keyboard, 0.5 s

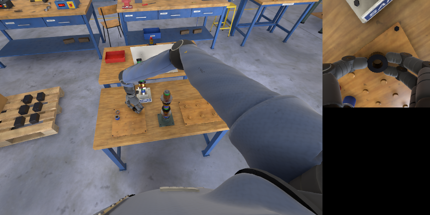R -222 924 684, -1 100 1, 86 1 -51, 32, tips 0 -28 158, 15 27 160, -15 26 159. Base. Head -11 52. Camera 931, 0 80 61, 100 0 0

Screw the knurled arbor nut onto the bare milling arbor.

> d15 r81 s5 q13 x15 thumb 0 -2 1 index 0 2 1 middle 0 2 1
